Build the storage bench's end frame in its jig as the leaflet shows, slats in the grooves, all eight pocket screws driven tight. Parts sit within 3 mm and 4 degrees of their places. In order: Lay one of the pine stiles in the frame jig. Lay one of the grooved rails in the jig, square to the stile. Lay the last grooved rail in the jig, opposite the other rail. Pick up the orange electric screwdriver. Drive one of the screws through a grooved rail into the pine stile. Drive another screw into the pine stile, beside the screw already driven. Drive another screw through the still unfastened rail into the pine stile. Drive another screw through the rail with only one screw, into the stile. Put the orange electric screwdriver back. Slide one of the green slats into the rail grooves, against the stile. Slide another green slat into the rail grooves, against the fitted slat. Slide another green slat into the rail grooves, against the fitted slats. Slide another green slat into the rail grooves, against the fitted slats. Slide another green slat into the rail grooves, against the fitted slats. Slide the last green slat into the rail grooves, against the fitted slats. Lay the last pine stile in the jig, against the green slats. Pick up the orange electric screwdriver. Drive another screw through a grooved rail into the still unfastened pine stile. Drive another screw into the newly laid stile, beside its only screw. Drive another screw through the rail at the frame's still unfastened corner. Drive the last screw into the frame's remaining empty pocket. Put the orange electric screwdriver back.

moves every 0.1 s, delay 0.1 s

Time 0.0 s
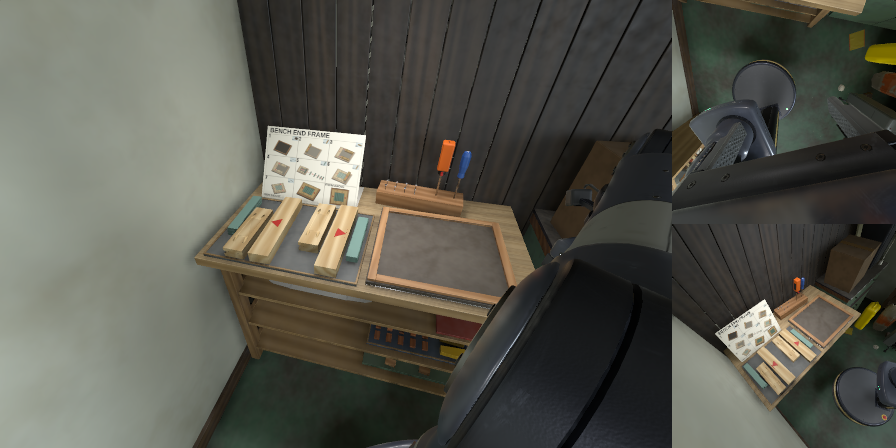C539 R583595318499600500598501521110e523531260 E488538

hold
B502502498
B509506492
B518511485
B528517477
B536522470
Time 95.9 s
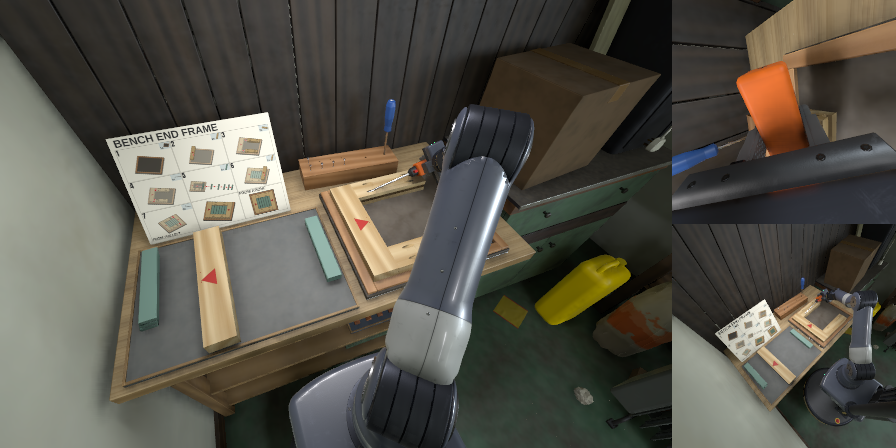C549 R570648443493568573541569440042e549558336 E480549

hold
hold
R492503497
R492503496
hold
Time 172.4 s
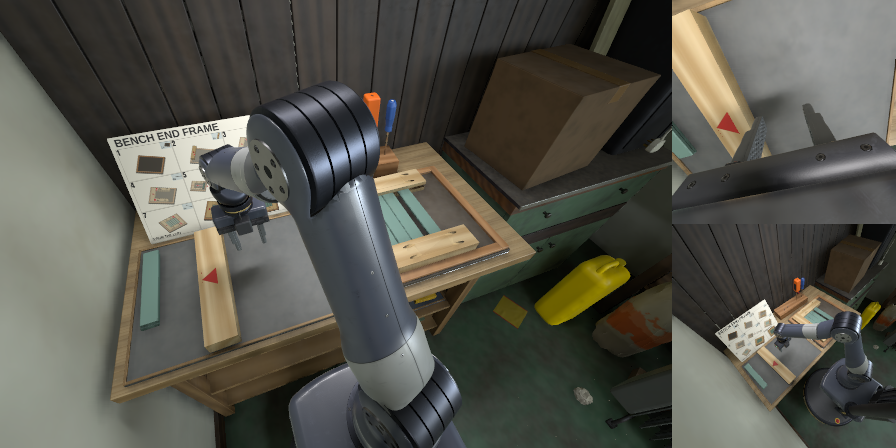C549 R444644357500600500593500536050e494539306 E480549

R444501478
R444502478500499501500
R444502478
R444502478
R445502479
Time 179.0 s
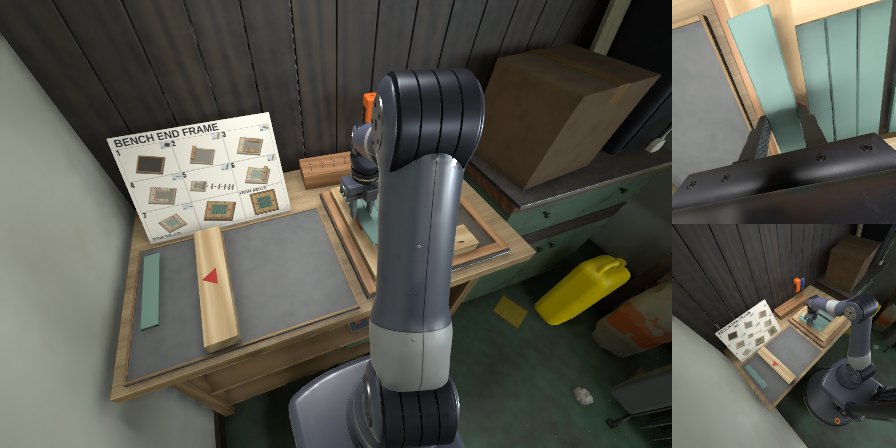C549 R518647388499600499592501539038e521540319 E480549

R558501519
R557501519
R557501519
R558502519
R557502518
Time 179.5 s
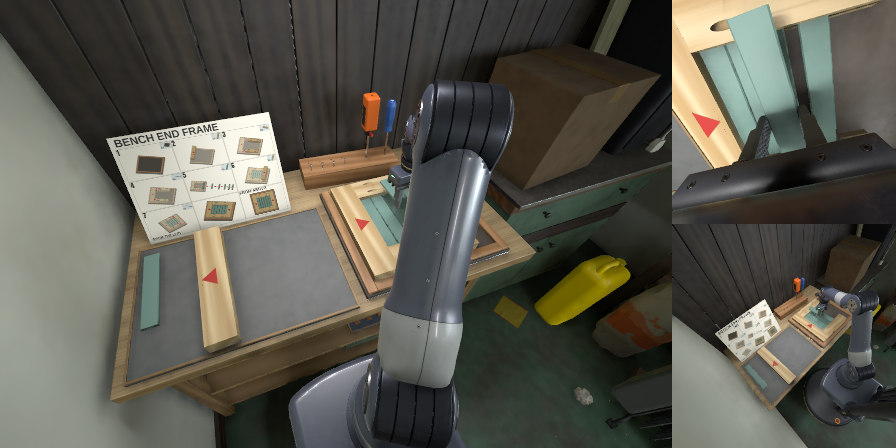C549 R550648400499600499592501540038e534546328 E480549

R557502519
R557502519
R555502518
R551503516
R539512512
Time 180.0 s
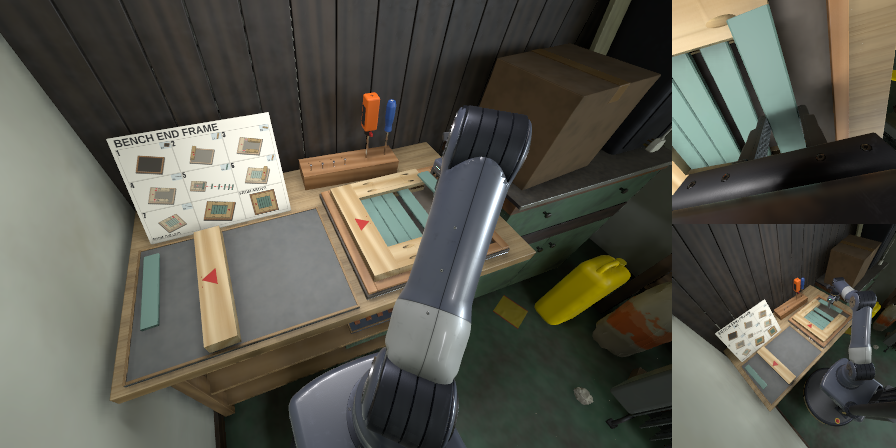C549 R580650410499600499592501540038e550559337 E480549

R524522507
R508527502
R498526499
R496515498501499500500
R498504499
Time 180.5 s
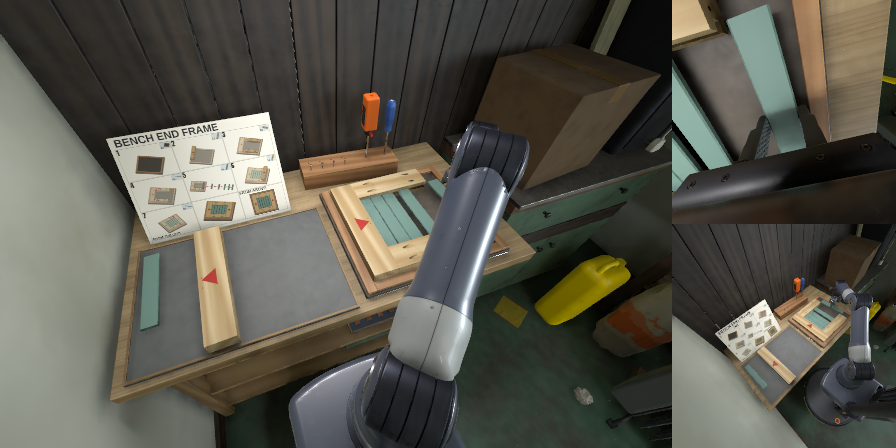C549 R589662413499600499592501540038e557570343 E480549

hold
hold
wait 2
R498499498
hold
hold
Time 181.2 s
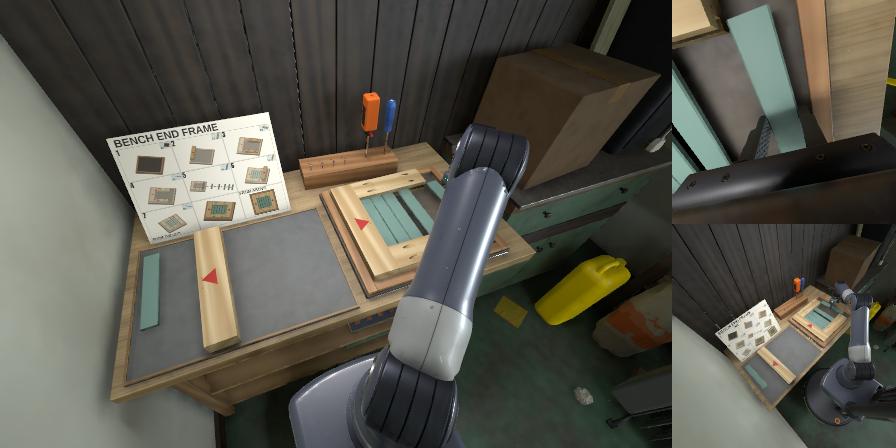C549 R588662413499600500592501540038e556569343 E480549

hold
R494499498
R488499496
R489498499
R495499503500501500500
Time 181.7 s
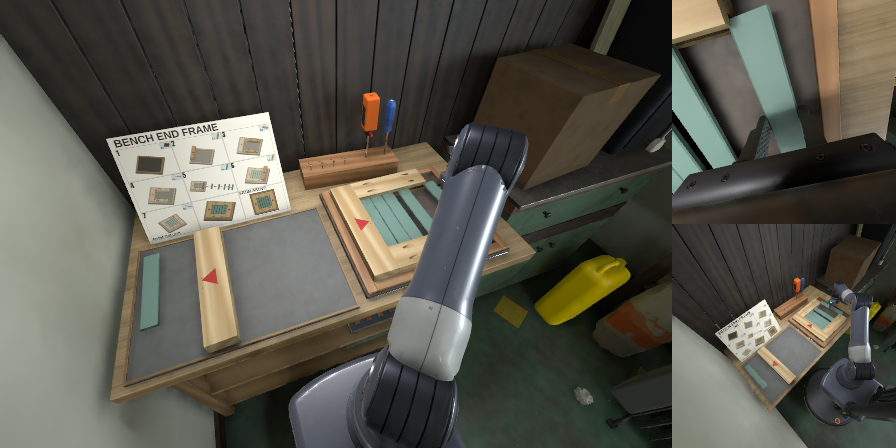C549 R585662412499600500591501540038e555568342 E480549

R497499502
R497499500500502500500
R495499499501504500500
R491499497501505500500
R484499493
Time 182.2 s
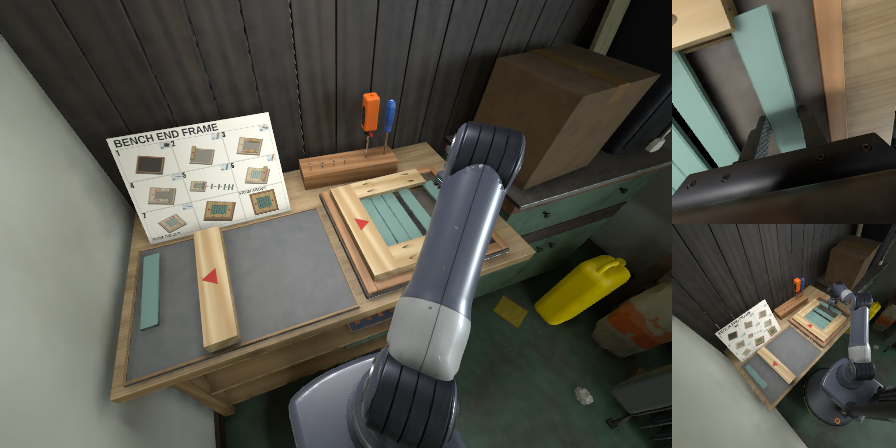C549 R583662412499600500593501536038e554567342 E480549

R477499490
R476499490500500501500
R479499491
R482499492
R487499494500500500510
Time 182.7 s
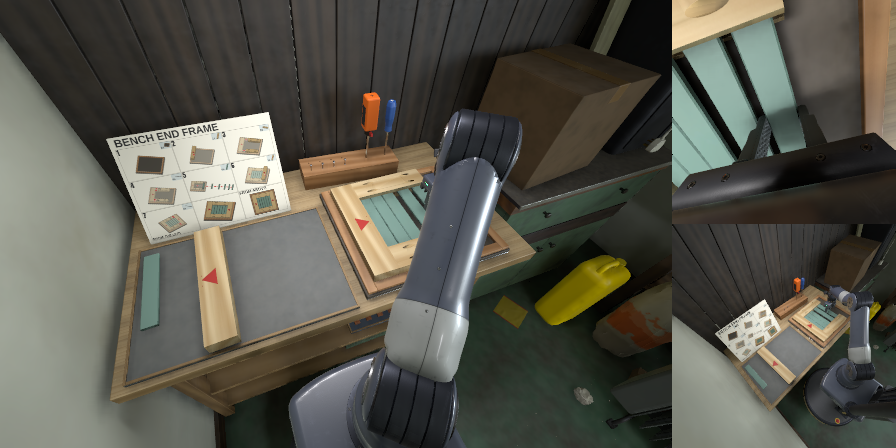C549 R572662408499600500594501534038e549561339 E480549

R493499496500500500509
hold
hold
hold
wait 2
R499485500
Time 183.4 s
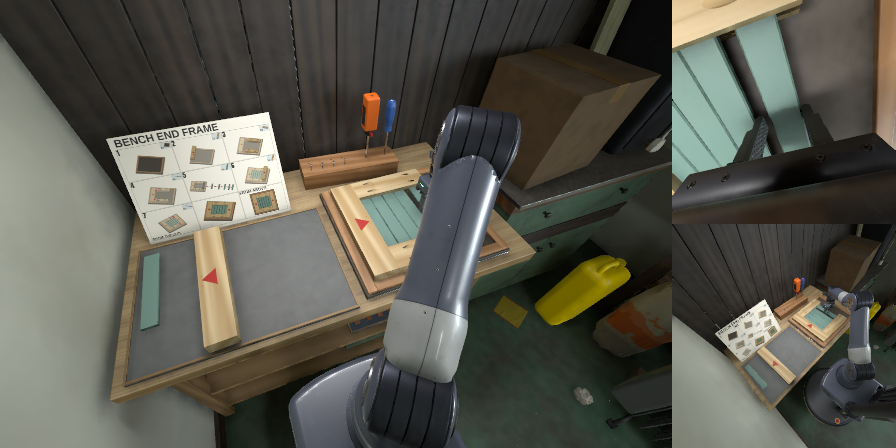C549 R570662406499600500594501534047e547559339 E480549

R497471499500500500503
R488465495
R477470490
R461480484
R449491480
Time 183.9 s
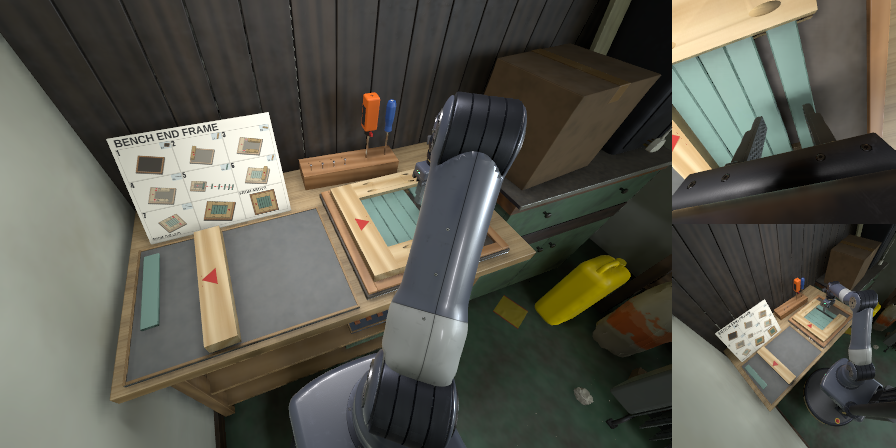C549 R562648404499600500594501534050e543552333 E480549

R442495478
R441495477
R442495476
R441496476500499500500
R441496477
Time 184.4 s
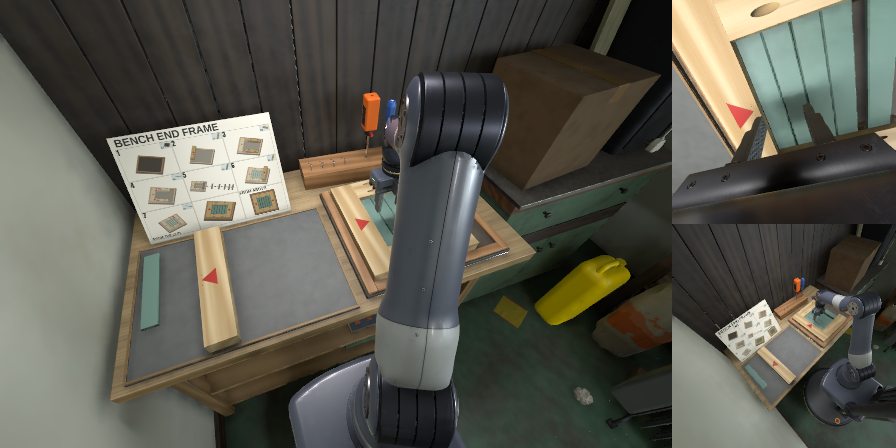C549 R531646391500600500594500534050e528541322 E480549

R440496477
R441496477
R441497477
R441497477500499501500
R442498477
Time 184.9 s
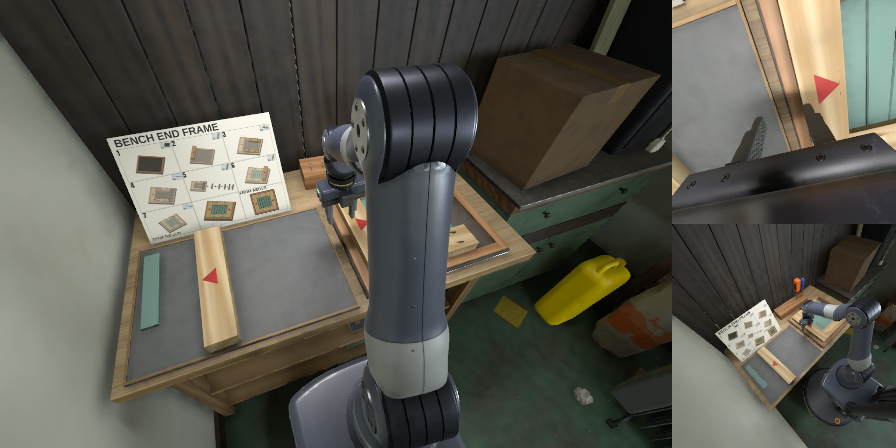C549 R498644378500600500594500535050e516536313 E480549

R442498478
R441498478
R442499478
R440500477
R441500477499499501500
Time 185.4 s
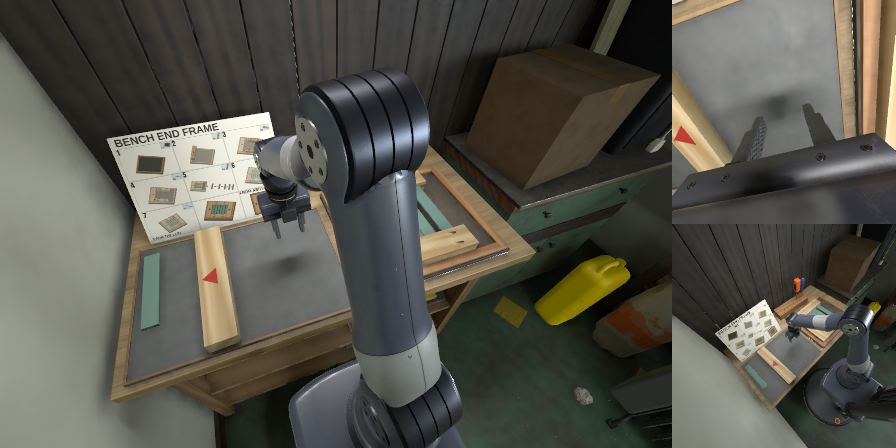C549 R466643366500600500593500536050e504536308 E480549

R440500477
R440501477
R441502477
R442502478
R441501478
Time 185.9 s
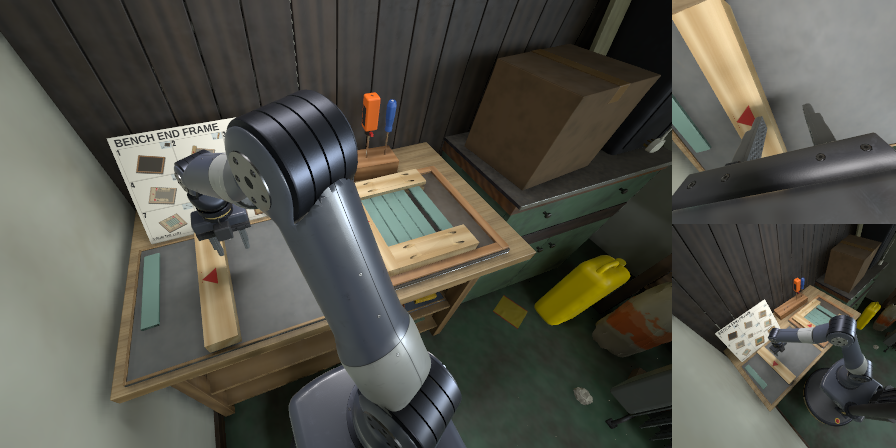C549 R434644353500600499593500537050e489541306 E480549

R442502477
R443502477500499500500
R441502477
R444502478
R449506480
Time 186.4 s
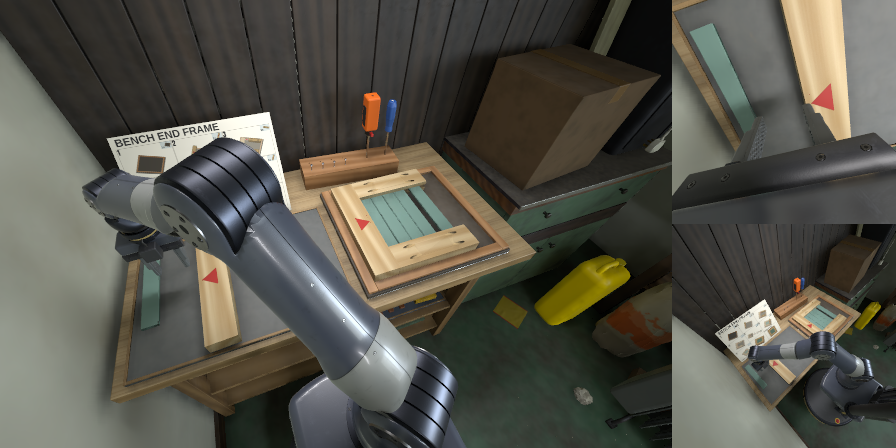C549 R401646341501600499593499537050e470552304 E480549

R457511483
R473519490
R488523495
R498516499
R501505500
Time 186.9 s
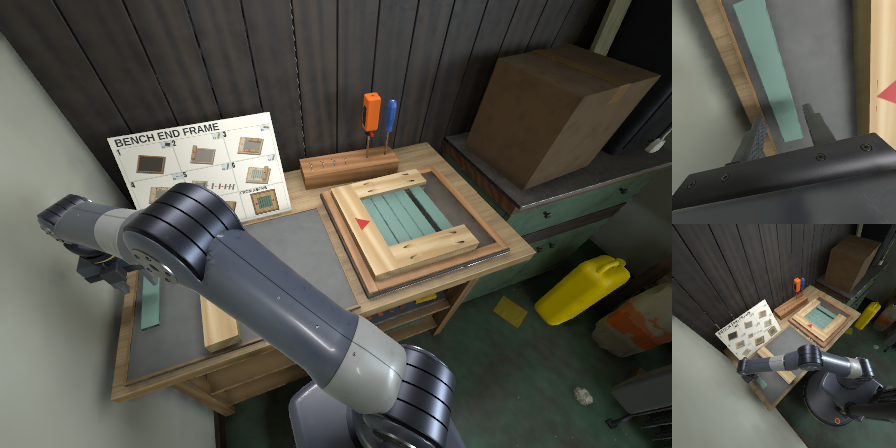C549 R385654334501600499593499538050e457565303 E480549

hold
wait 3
R503499500
hold
hold
hold
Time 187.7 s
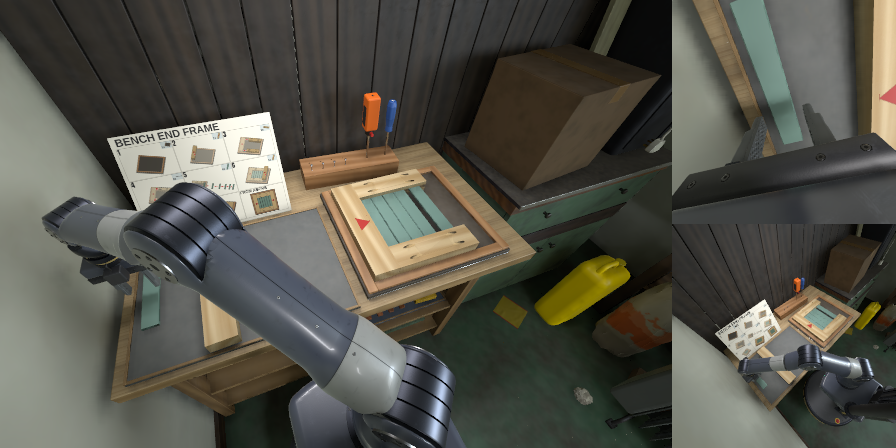C549 R385655334501600499593500537050e457565303 E480549

R498506505
R495513511
R493520514
R492521513500500501500
R495521508
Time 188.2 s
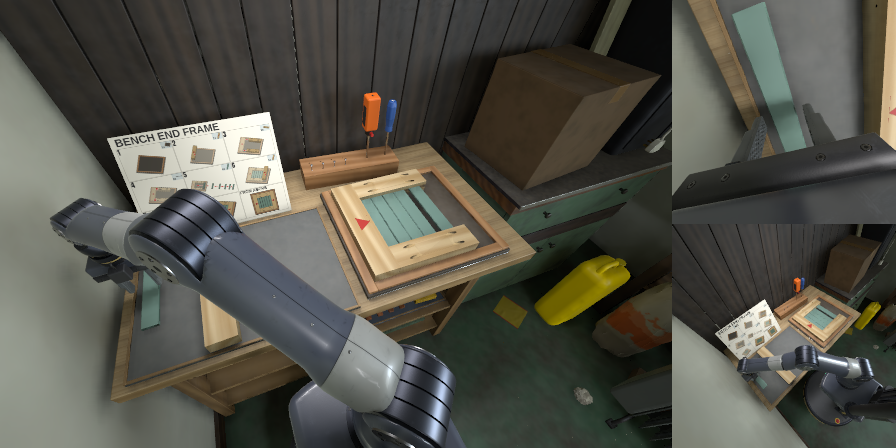C549 R383660338501600499593499538050e454571306 E480549

R499518503
R501510500
hold
hold
R501499499500500500460
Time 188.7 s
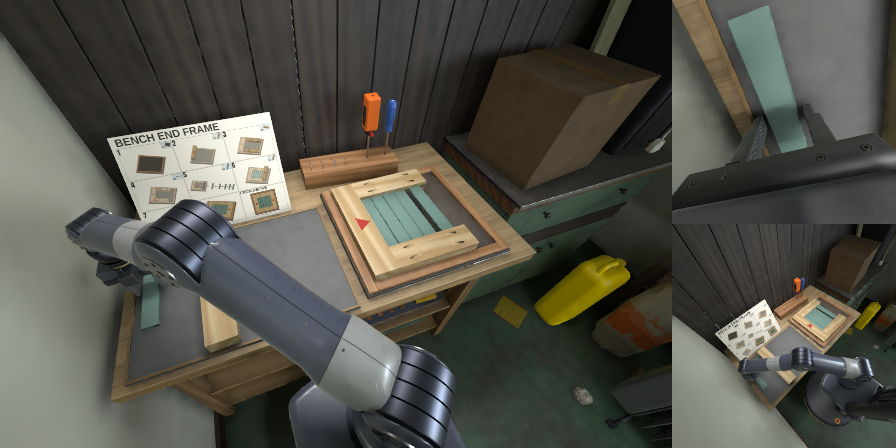C549 R381668341500600499593500537050e451577308 E480549

R501499499500500500460
R501499500500500500460
R501499500500500500460
hold
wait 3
R501486499
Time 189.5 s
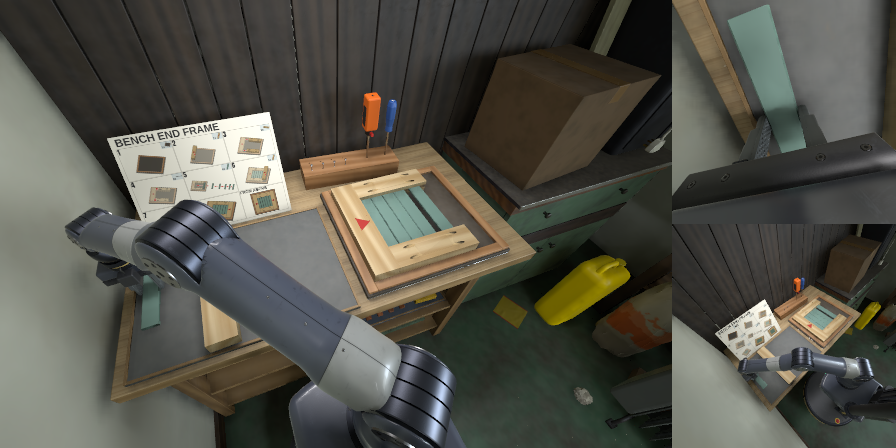C549 R381668341500600499593500537038e451577308 E480549

R502472500
R508463502
R517463505
R532472510
R545485515
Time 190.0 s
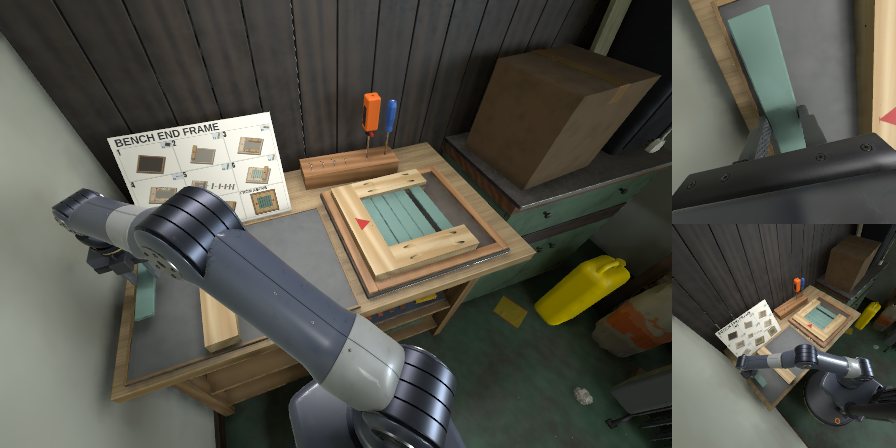C549 R385655342500600499593500537038e456569307 E480549

R554493518
R558495519
R559496519
R559496519
R558495519500499500500
